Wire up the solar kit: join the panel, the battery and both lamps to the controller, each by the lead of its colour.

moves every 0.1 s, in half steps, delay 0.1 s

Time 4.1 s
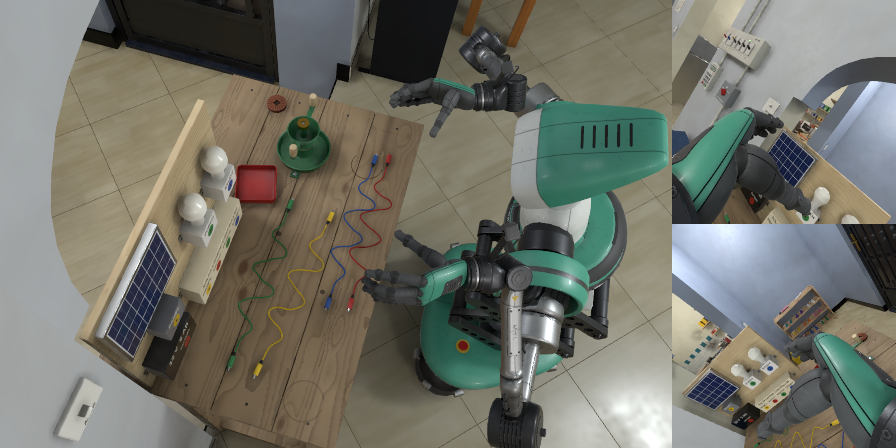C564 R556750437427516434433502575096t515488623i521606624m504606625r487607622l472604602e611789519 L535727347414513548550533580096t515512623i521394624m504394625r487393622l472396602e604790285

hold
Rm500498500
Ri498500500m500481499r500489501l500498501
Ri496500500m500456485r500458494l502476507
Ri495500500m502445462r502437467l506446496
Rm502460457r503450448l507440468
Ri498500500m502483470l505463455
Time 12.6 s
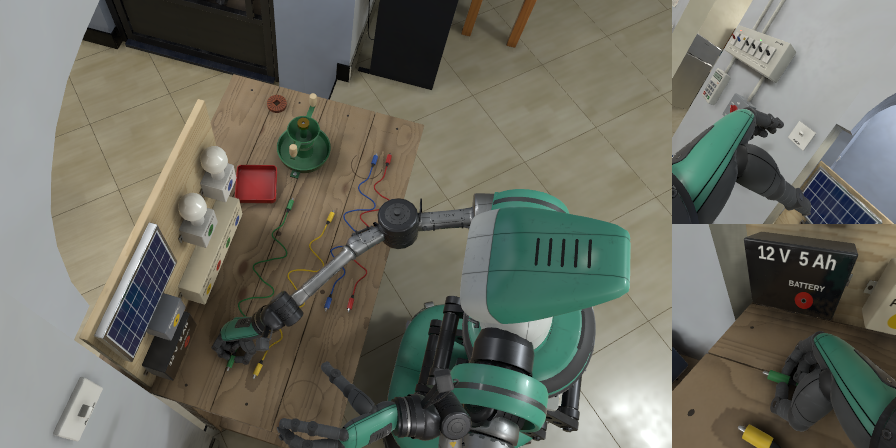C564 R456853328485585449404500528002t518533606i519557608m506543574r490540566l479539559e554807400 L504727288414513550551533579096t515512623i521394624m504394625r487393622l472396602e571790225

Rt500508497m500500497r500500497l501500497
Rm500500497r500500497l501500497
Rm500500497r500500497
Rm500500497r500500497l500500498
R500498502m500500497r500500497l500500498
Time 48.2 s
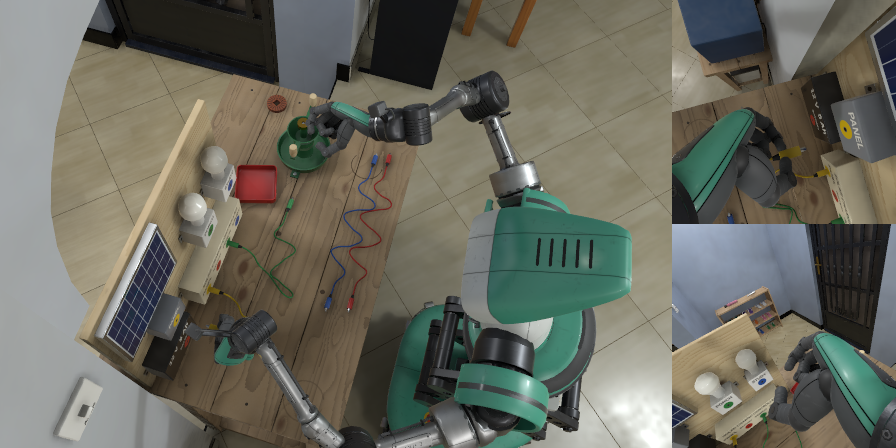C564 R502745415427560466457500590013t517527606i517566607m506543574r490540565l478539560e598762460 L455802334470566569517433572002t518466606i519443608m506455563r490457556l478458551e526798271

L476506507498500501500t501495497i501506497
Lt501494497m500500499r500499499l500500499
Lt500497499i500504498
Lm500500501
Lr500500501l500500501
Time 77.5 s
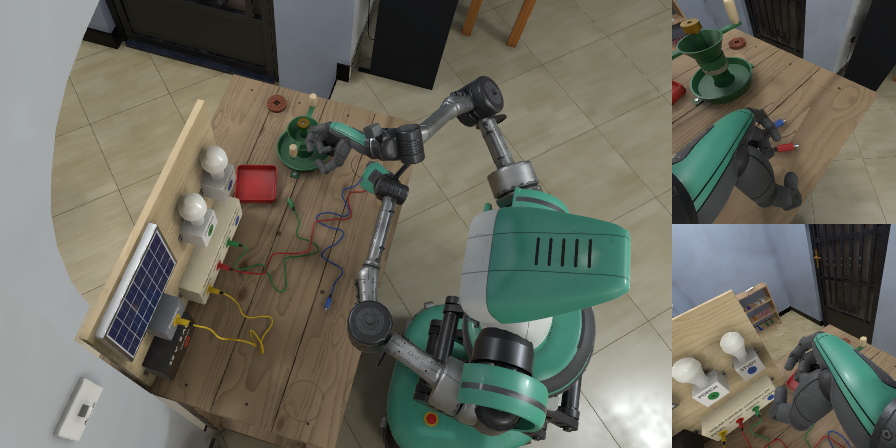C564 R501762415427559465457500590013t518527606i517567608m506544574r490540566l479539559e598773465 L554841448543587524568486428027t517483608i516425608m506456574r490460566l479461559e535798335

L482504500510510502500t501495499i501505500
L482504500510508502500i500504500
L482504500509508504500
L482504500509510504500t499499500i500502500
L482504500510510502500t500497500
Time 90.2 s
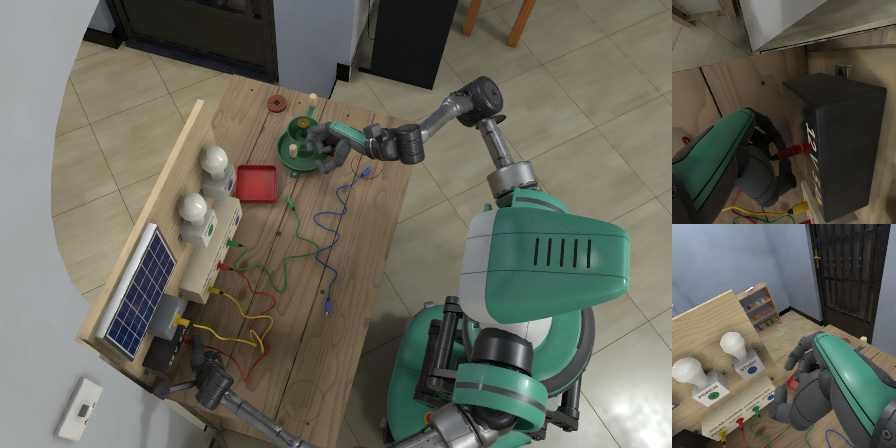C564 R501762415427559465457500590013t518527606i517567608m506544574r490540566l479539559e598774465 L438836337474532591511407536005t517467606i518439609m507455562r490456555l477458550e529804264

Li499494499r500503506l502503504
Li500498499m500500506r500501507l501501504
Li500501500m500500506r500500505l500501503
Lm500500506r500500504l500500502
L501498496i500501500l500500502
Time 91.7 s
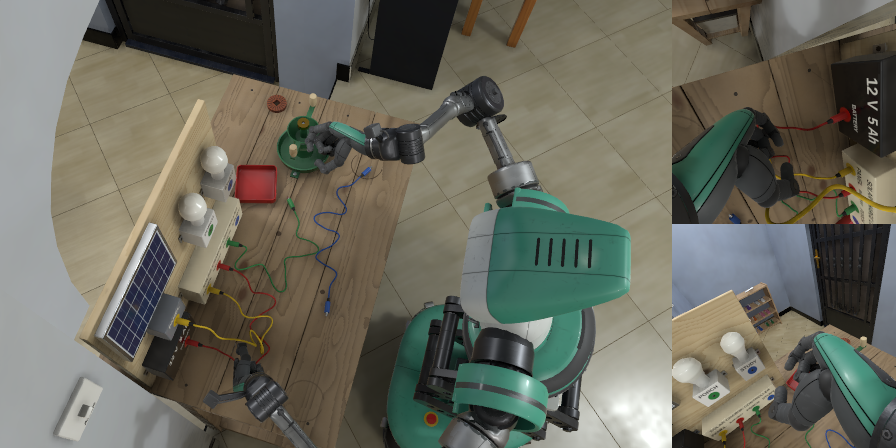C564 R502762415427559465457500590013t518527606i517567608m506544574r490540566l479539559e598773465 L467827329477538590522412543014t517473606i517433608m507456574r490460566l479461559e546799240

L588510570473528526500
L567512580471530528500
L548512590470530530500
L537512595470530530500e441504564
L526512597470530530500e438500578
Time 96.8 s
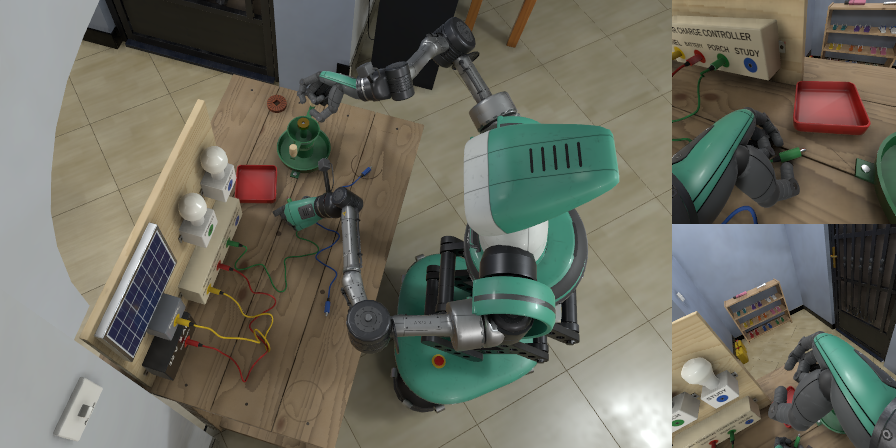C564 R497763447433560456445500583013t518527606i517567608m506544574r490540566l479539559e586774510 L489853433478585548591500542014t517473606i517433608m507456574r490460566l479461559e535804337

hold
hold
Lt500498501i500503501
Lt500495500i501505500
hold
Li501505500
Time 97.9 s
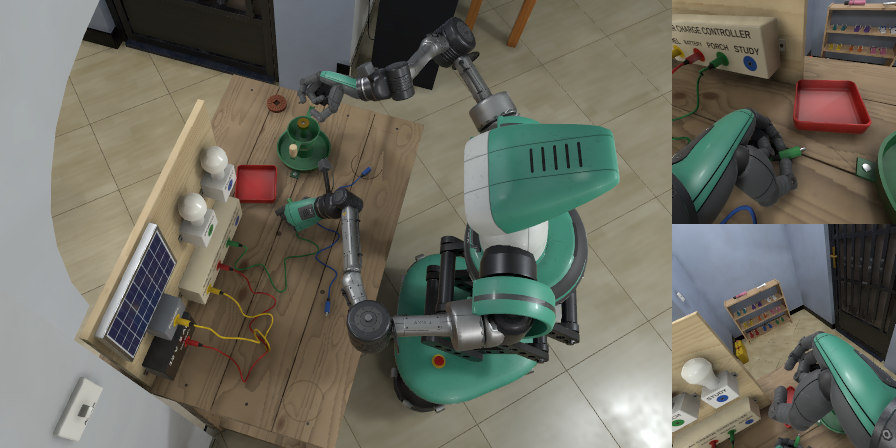C564 R498762447433560456445500583013t518527606i517567608m506544574r490540566l479539559e586773510 L489853433478585548591500542003t518467606i518443608m507456574r490460566l479461559e535804337

Lt500494498i501505497m500500497r500500497l500500498
Lt501491496i502508495
Lm500500497r500500497l501500497
Li501508496m500500497r500500497
Lt500493497i500507496m500500497l501500498
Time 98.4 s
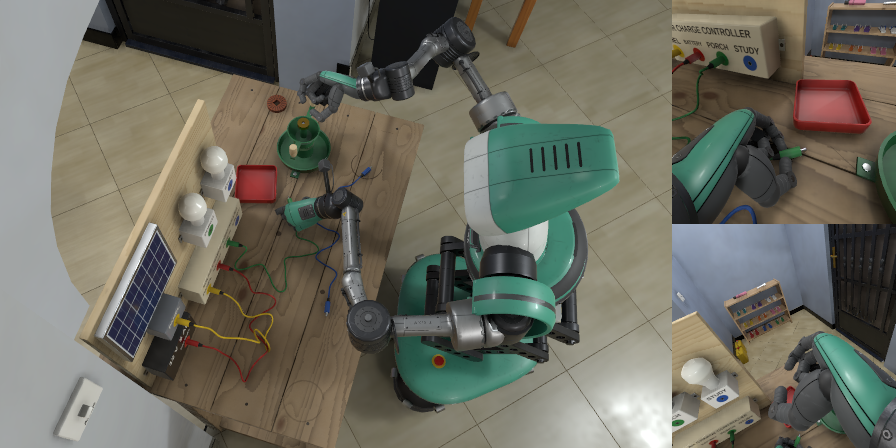C564 R498762447433560456445500583013t518527606i517567608m506544574r490540566l479539559e586773510 L489853433478585548591500542001t518466606i520444608m507456571r490460563l479461557e535804337

Li501508496m500500497r500500497l500500498
L500498500t501492497m500500497r500500497l500500498
L503482497m500500497l500500498
L503460488502498499500t501493497i501507496m500500497r499499497l500499498
L500434473505492495500t500496498i500505498m500500497l500499498
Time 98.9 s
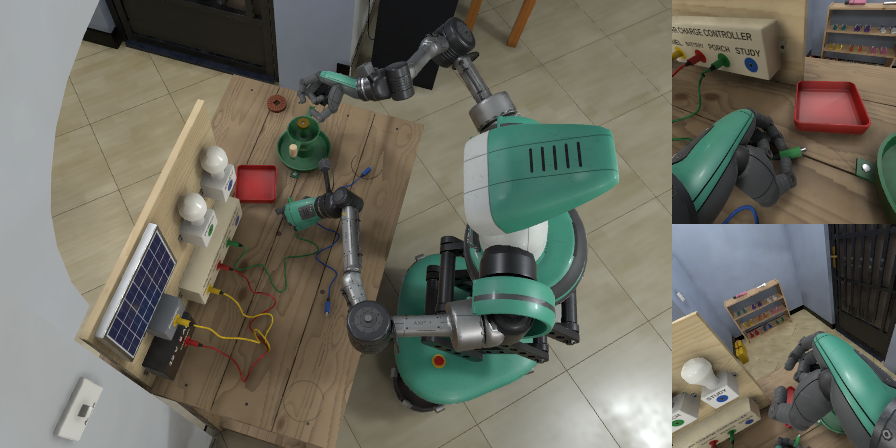C564 R497763447433560456445500583013t518527606i517567608m506544574r490540566l479539559e586774510 L489851433478585548591500542001t518466606i519444608m507456566r491460559l479460553e535803336

L494422455509484490500m500499498e503466464
L486416437516474483500m500499500r500498500l500499500e505466454
L479416425522464478500t500495498i501506497r500498500l500499500e508472449
L476418418525460475500i501507496m499500500r500498499l500499499e510480449
L475418416525460473500t501494497m500500499e511478453
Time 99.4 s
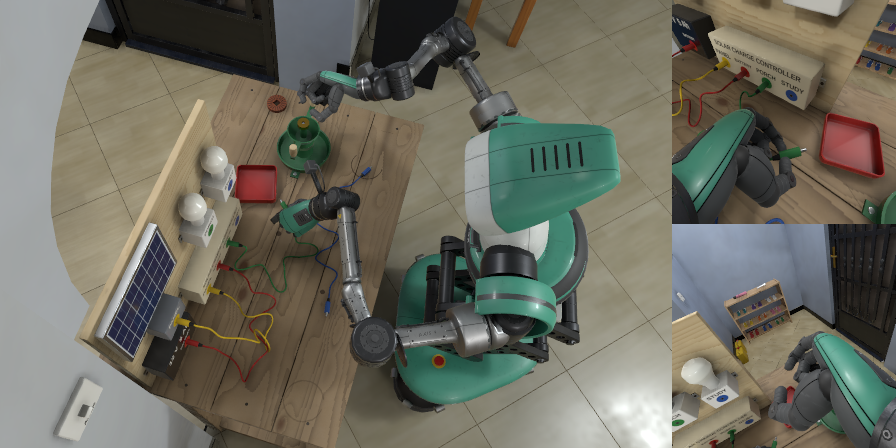C564 R498762447433560456445500583013t518527606i517567608m506544574r490540566l479539559e586773510 L486831419477581554579482559002t517466606i518443609m507455564r490458557l478459552e536797326

L475418416525460473500t501493497i502508496e510478457
L477418416525458473500t501492496i502509495e511478464
L477418416525458473500e511478470
L476418418525460475500e513474472
L476420418525460475500
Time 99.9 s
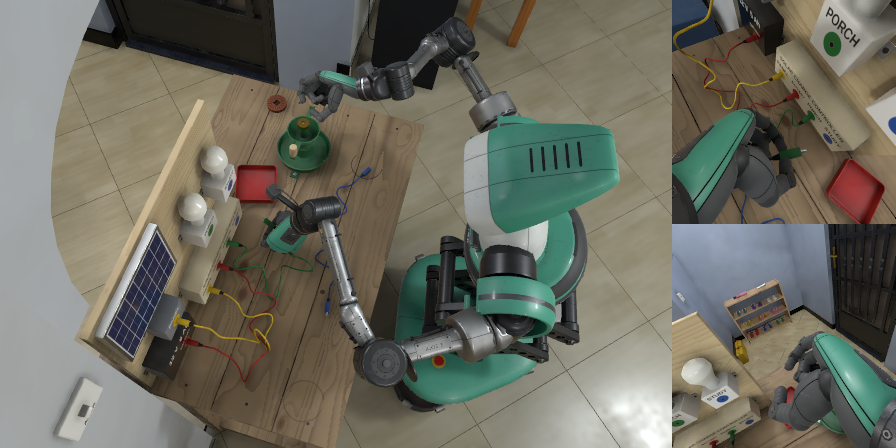C564 R497762447433560456445500583013t518527606i517567608m506544574r490540566l479539559e586773510 L479809397474573563545452575001t517466606i519444608m507455563r490457556l478458551e539791315

L474424422523460475500t501494498i501506497
L457440440520468478500t501496499i500504498
L440464465514476485500t501496498m500500501r500500501l500500501
L441490490506486493500t501495498i501506497
L452504505502494499500t501494497r499500500
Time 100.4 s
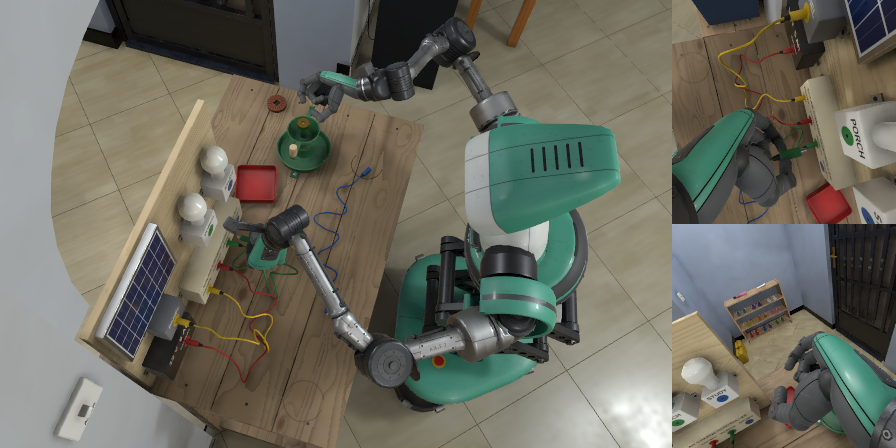C564 R498762447433560456445500583013t518527606i517567608m506544574r490540566l479539559e586773510 L468794382469568567513434574002t518466607i518444609m507455563r490457557l478458552e540785315

L473506508t501493497i501507496m500500499r500500499l501500499
Lt501494497
Lt500496498i500504497
Lm500500501r500500501l500500501
L498500501i501504498
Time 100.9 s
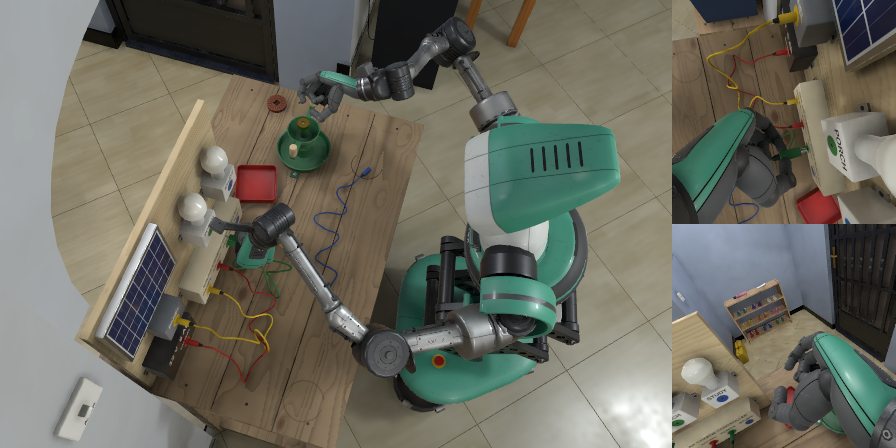C564 R498762447433560456445500583013t518527606i517567608m506544574r490540566l479539559e586773510 L463795383468567567512433573002t517466606i518443608m507455563r490457556l478458551e538784320

L486500505t501496498m500500502
L477498509500502502500
L473496510
L473496510501502502500
L477498509
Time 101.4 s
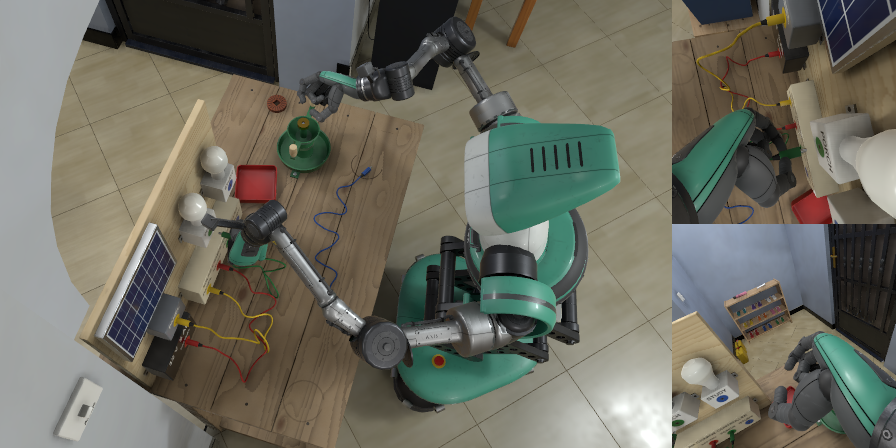C564 R497762447433560456445500583013t518527606i517567608m506544574r490540566l479539559e586773510 L459795385468567567514433573002t518466606i519443609m507455565r490457557l478458552e537783323

L482500506
L485500503
L487500503
hold
hold
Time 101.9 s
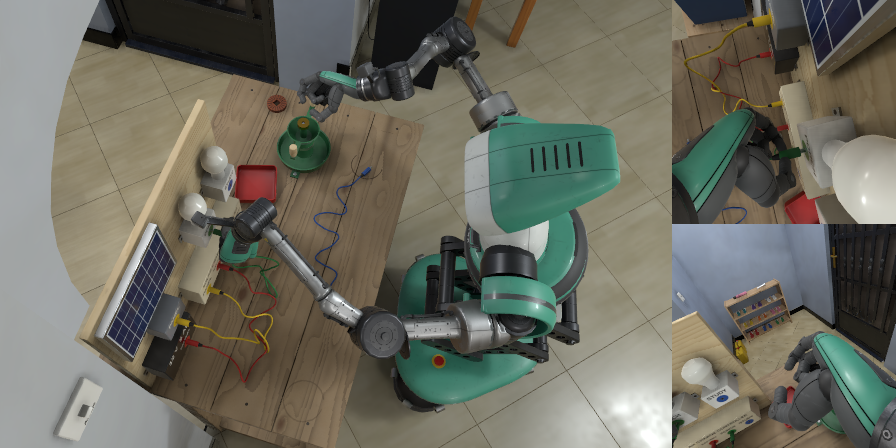C564 R498762447433560456445500583013t518527606i517567608m506544574r490540566l479539559e586773510 L454795387468566568514433573002t517466606i519443609m507455565r490457557l478458552e537782328

Li501506497
Lt501495498m500500499
Lt502492497i502509495
L498500501501504504500t502484491i503516489m500501501r500501501l501501501
L497500503502508509500t504475483i505524481m500501501
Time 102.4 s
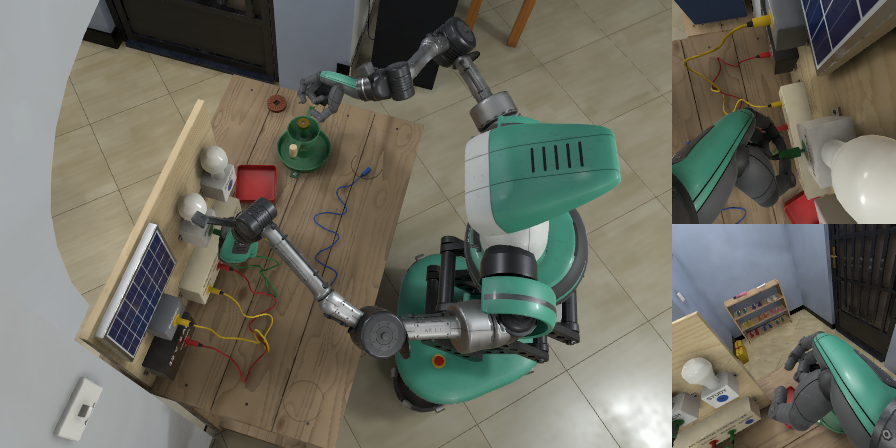C564 R498762447433560456445500583013t518527606i517567608m506544574r490540566l479539559e586773510 L454795387468566568515433573001t517466606i520443608m507455564r490457557l478458552e537782328

L495498503502508507500t505472479i506527477m499500500r500500499l501500500
L493498504m500499498l500499499
L490500506t505472480
L488500507l500500499
L486500507500500502500l500500499
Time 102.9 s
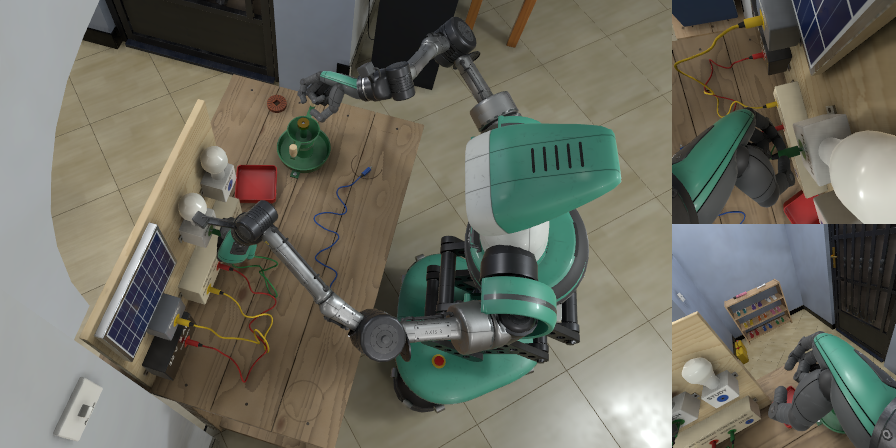C564 R498762447433559456445500583013t518527606i517567608m506544574r490540566l479539559e586773510 L453795387468564570520433571000t517464606i518442608m507455563r490458557l478458552e537783327

L484500506
L484502506
L486500505
L486500505
hold
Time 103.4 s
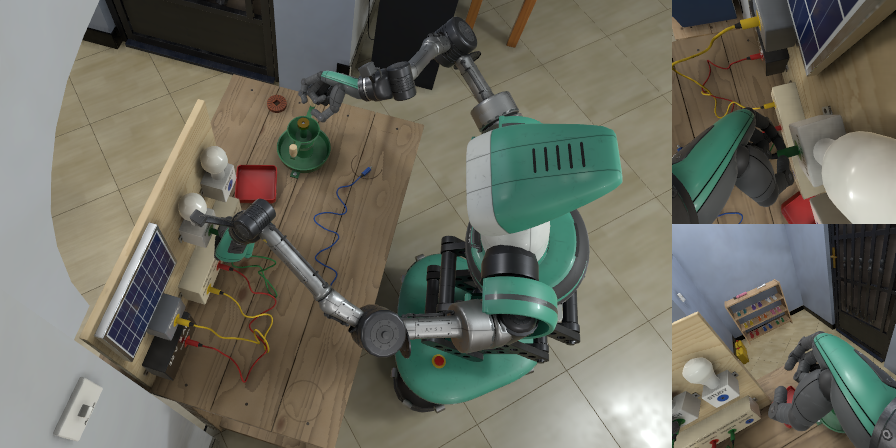C564 R498762446433559456445500583013t518527606i517567608m506544574r490540566l479539559e586773510 L452795388468564569520433571000t516463605i518442609m507455563r490458556l478458551e536783329

L486502505
hold
Lt506476482i507528478m500500499r499499499
L491500504t505479486i506525482
L498500501t505483489i505522486m500499498r500499498l500499499
L500498500t504487492i504518489m500499498r500499498l500499498
L504498501t503491495i503514493e502494492
L506498501t502495497i502510495
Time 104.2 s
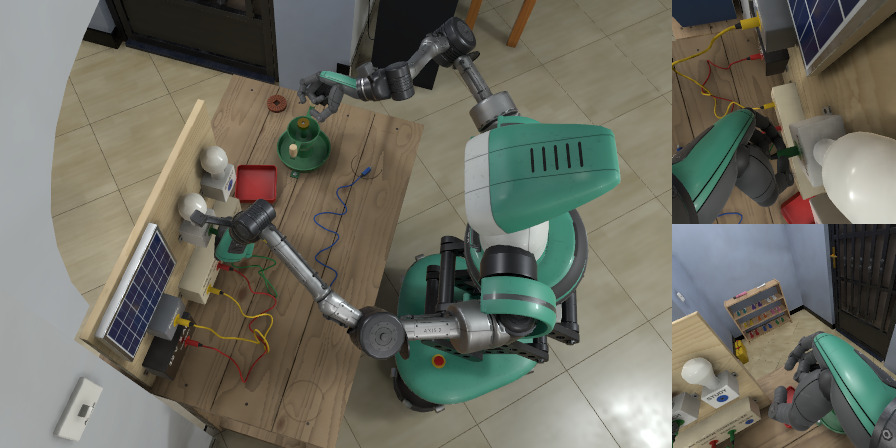C564 R497762447433560456445500583013t518527606i517567608m506544574r490540566l479539559e586773510 L452795388468564569520433571000t516463606i518442609m507454561r490456554l478457549e536783328

L506498501t502496498i502508496m500501501r500500501l500500501
Lt501496498i501507497l501501501
Lt500496498i501506497m500501502
Lt500497498r500501501l501501501
Li501505498m500500502r500501502l501501502
R502500499 Lt500498499i501504499
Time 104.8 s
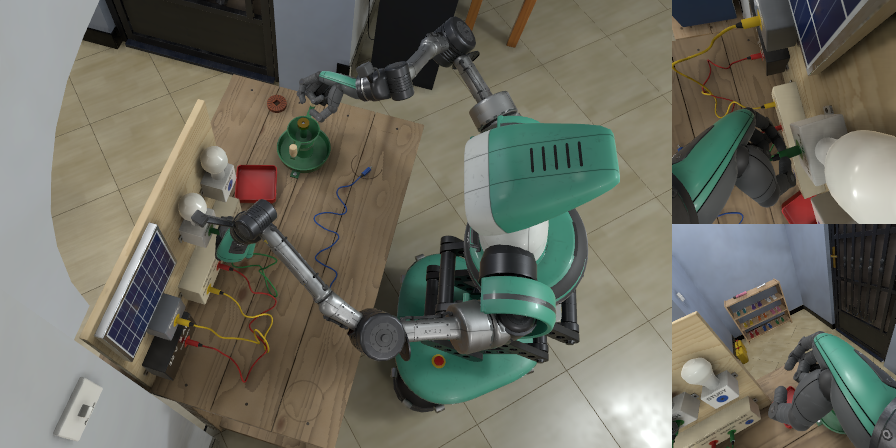C564 R497763447433560456445500583013t518527606i517567608m506544574r490540566l479539559e586773510 L453795387468564570520433571002t517466606i518443609m507455563r490457556l478458551e537782327

R506512485502494499500 Lt500499500i500501500m500500499r500499500l500499500
R509528469505488497500 Lt500501500i500499500r500499498l500499499
R515550448507482496500 L502498500m500500499
R519566430509476496500 L502496499t500502500i500498499l500500499
R522578417510470494500 L510486486t500503500
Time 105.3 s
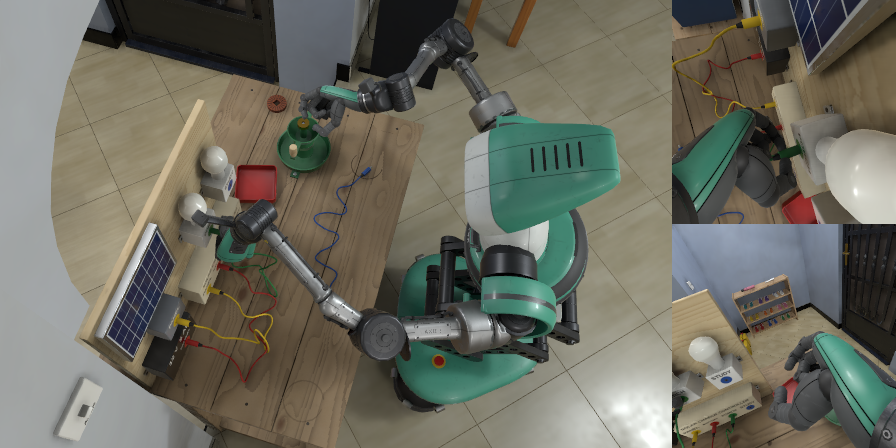C564 R500770439439563452437498578013t518527606i517567608m506544574r490540566l479539559e585774510 L453795388468564570520433571004t518467606i518441609m507455562r490457555l478458551e537782327

R523582411512468493500 L523474473t500506500i499493499m500501502r500501501l500501501
R524584407513466491500 L540462462i499492499m500501506r500503503l501503503
R523586405512466493500 L555450458500502502500i499495499m499500507r500501505l501501504
R522586407512468493500 L570440457494506509500m499500506r500503505l501501506
R524586407512468493500e458512467 L578436457487512520500m500500506r500501506e532488425
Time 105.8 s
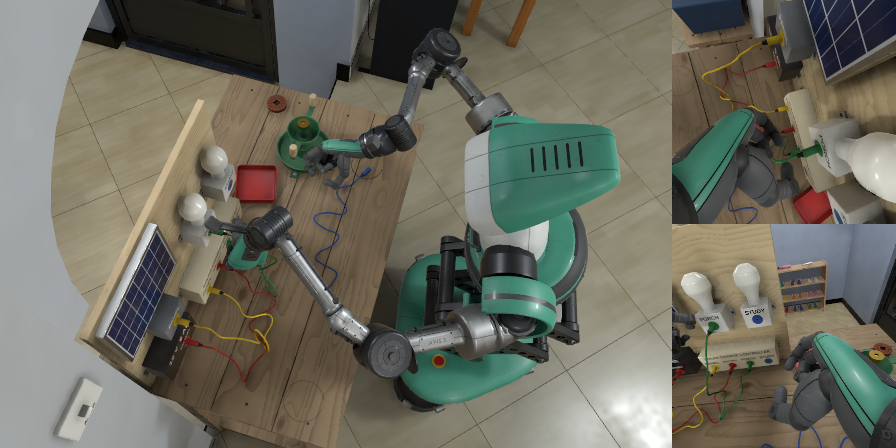C564 R506792415458572444417496556013t518527606i517567608m506544574r490540566l479539559e578779506 L462786380467564570522434571013t517473606i517433608m506456569r490459559l478460554e539781319

R524586407512466493500 L568444457482518531500l500500503
R523586405512466493500 L552452457479522538500r500499503l500500502
R523584405512468493500 L539458456476522540500m500500501r500500502
R522586407512468493500 L535460457476522541500
R522586409512468493500 L537460457476522541500l500500501
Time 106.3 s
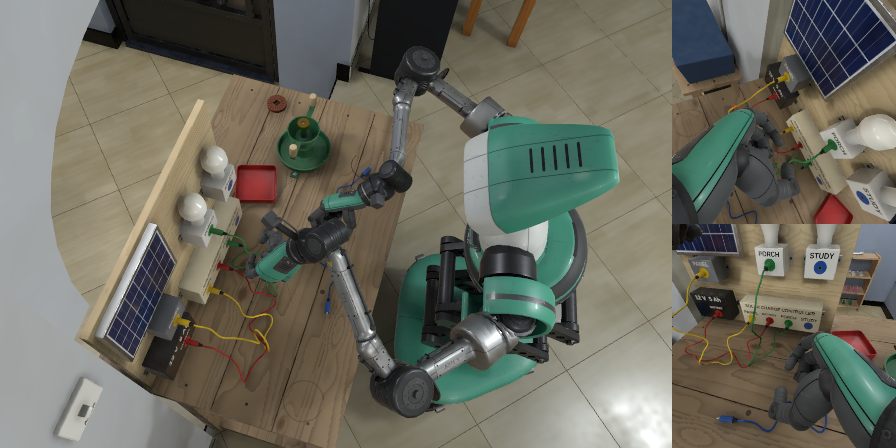C564 R513815391480580444404497529013t518527606i517567608m506544574r490540566l479539559e566784495 L476773368459565564551458575013t518473606i517433608m507456574r490460565l478460559e548780301

R519586412510470494500 L537462457476524541500
R514586425507480496500 L534464461479522538500r500500501
R506582442505488497500 L531468464481518535500
R499568463 L523476473485514527500
R497548479500498500500e491518477 L516484483489510518500l501501500
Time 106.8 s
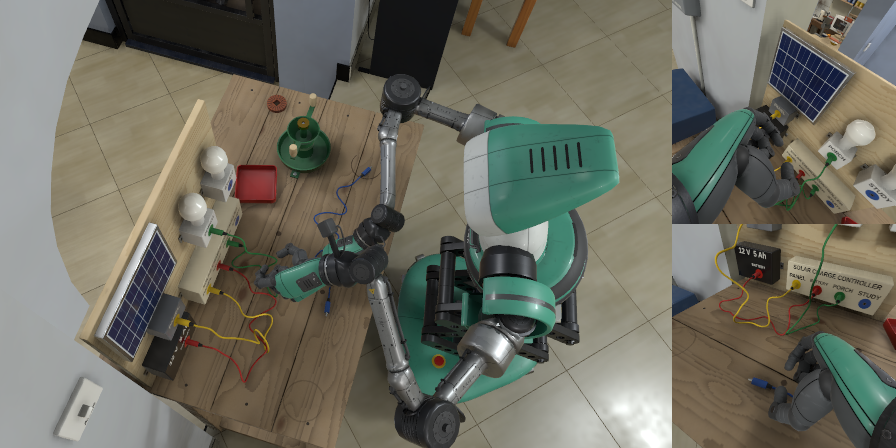C564 R517838371495585448400500510013t518527606i517567608m506544574r490540566l479539559e556792480 L484764358449561561573494568013t518473606i517433608m506456574r490460566l478460559e560783286

R498526491 L508492494494506509500
L504496499
hold
R500498500
hold
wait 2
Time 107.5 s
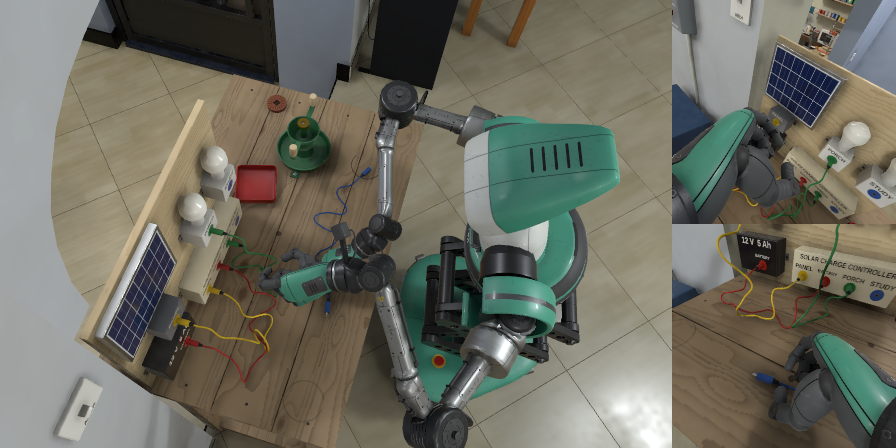C564 R517842369495585447400500509013t518527606i517567608m506544574r490540566l479539559e554795477 L486763356447560560575500566013t518473606i517433608m506456574r490460566l479461559e564784283

R500496500
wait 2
R502500500
hold
R498506493
R489516479
R484528472
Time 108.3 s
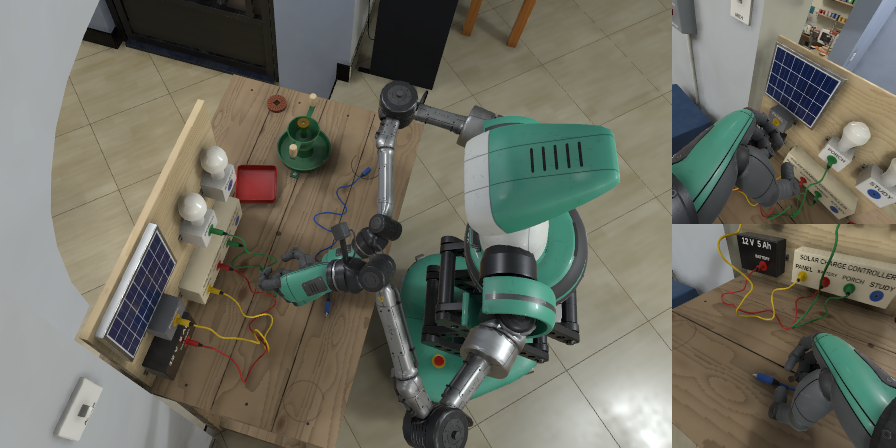C564 R516843369495585447400500509013t518527606i517567608m506544574r490540566l479539559e554795477 L486763357447560560575500566013t518473606i517433608m506456574r490460566l479461559e563784283

R484538472500502500500
R488540481
R494536490 L500498500
R499526498
R500512500
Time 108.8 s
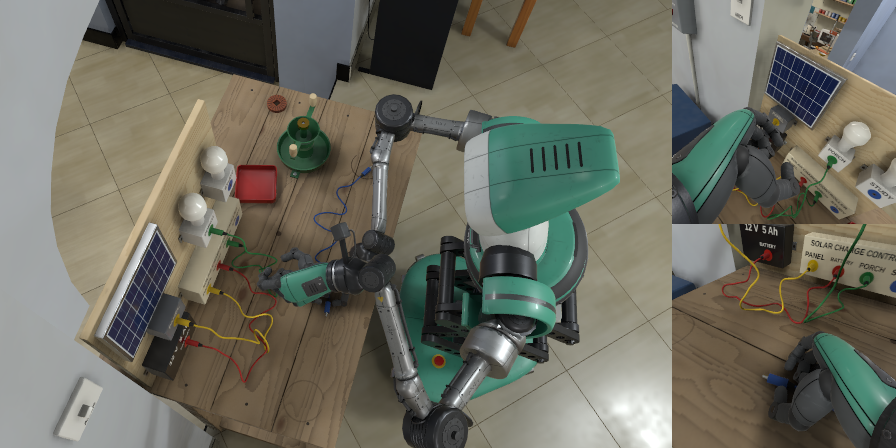C564 R513852363495585448401500510013t518527606i517567608m506544574r490540566l479539559e552800470 L486763356447560560575500566013t518473606i517433608m506456574r490460566l479461559e563784283

hold
hold
hold
Rt500502500i501497500
Rt500504500i501495500
hold
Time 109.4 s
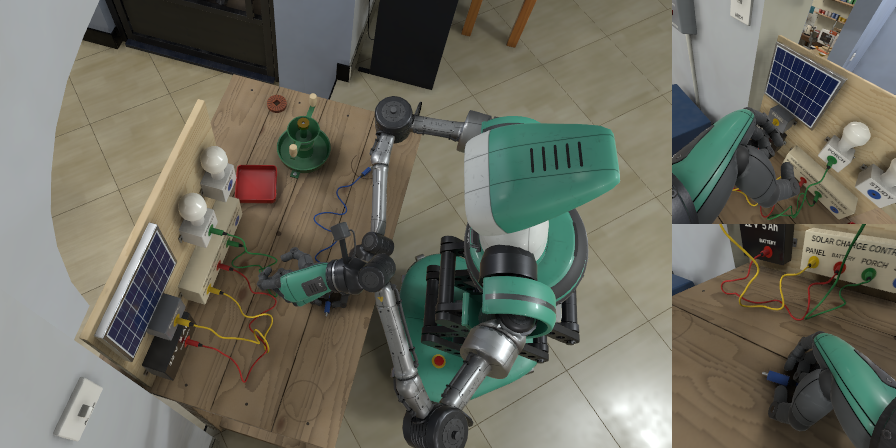C564 R513853363495585447401500510011t518528606i518566608m506544574r490540566l479539559e552801470 L486763356447560560575500566013t518473606i517433608m506456574r490460566l479461559e563784283

Rt499503500i500495500
Ri500495500
Rt499502500i500495500
Rt500503500i501495500
Rt500503500i501495500
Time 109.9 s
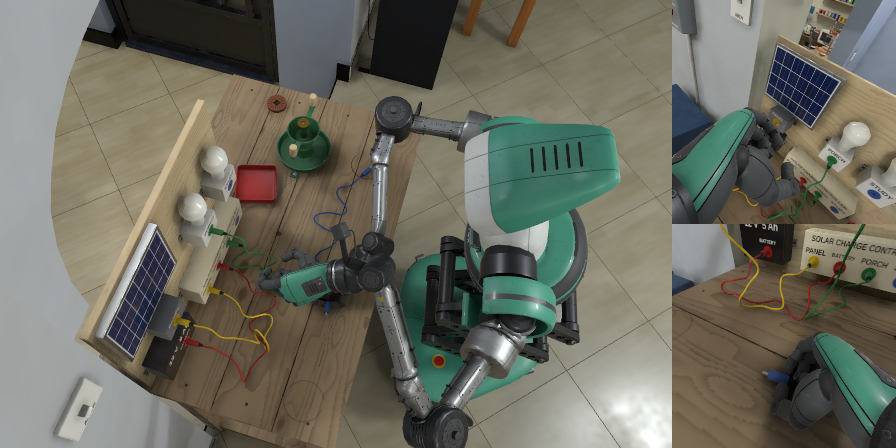C564 R513853363495585447401500510004t518532606i518558608m506544574r490540566l479539559e552801470 L486762356447560560575500566013t518473606i517433608m506456574r490460566l479461559e563784283

Rt500500499i500499499
Rt500503498i500497497m500500498r500500499l500501499
Rt500506497i501495496m500500497r500500497l501500497
Rt500504498i501496498m500500497l501501497
Rt500504498i501495498m500500497r500500497
